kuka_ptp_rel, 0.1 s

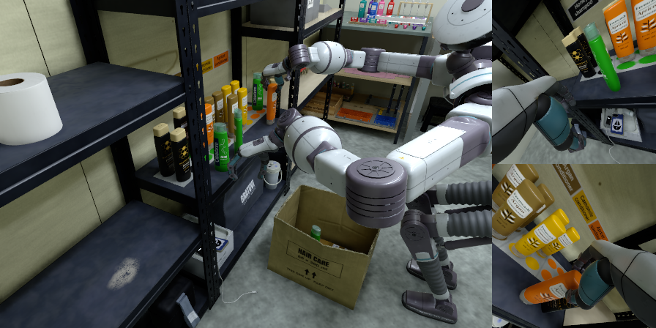R joints 121 36 -75 98 30 -93 49, 928 -188 782, 14 -42 -90, 98 -4 17, 33, tips 21 31 153, 30 84 154, 6 84 154. L joints 123 66 -92 119 36 -83 93, 777 374 668, 12 9 -99, -82 -55 -15, 74, tips 21 -11 153, 30 -105 155, 6 -106 154. Torso joints 166. Base. Camera 350 1212 1339, 38 -74 -55, -89 -46 0

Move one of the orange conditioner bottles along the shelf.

R: PTP_REL {A1 0.27, A2 -0.73, A3 0.50, A4 -1.61, A5 0.53, A6 0.27, A7 -0.56}
R: GRIP(17.9)
L: GRIP(73.7)
